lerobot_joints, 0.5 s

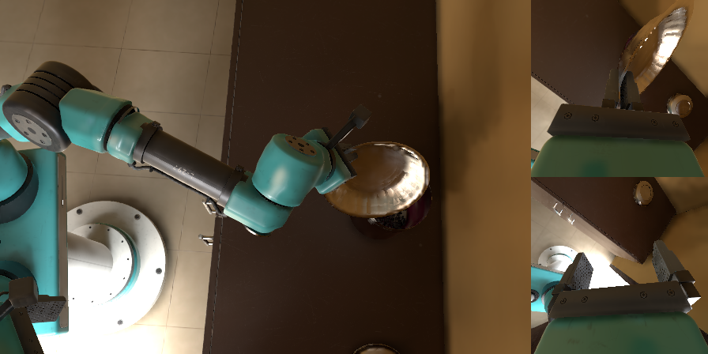R joints -20 -15 102 146 -63 -21, 391 -237 1370, 63 -3 -77, 50 -74 44, 94. L joints -30 52 56 -54 65 67, 820 6 1215, 59 26 -77, 39 -92 -1, 8. Camera 652 -223 2017, 3 25 -97, 99 -12 0
{"right_j1.pos": -20.1, "right_j2.pos": -14.8, "right_j3.pos": 101.9, "right_j4.pos": 146.2, "right_j5.pos": -62.9, "right_j6.pos": -21.0, "right_grip.pos": 100, "left_j1.pos": -30.4, "left_j2.pos": 51.6, "left_j3.pos": 55.7, "left_j4.pos": -54.4, "left_j5.pos": 64.6, "left_j6.pos": 67.1, "left_grip.pos": 8}

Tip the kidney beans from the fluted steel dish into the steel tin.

{"right_j1.pos": -20.2, "right_j2.pos": -14.8, "right_j3.pos": 101.9, "right_j4.pos": 146.1, "right_j5.pos": -63.0, "right_j6.pos": -20.9, "right_grip.pos": 100, "left_j1.pos": -26.3, "left_j2.pos": 41.5, "left_j3.pos": 69.8, "left_j4.pos": -33.7, "left_j5.pos": 50.9, "left_j6.pos": 64.4, "left_grip.pos": 0}
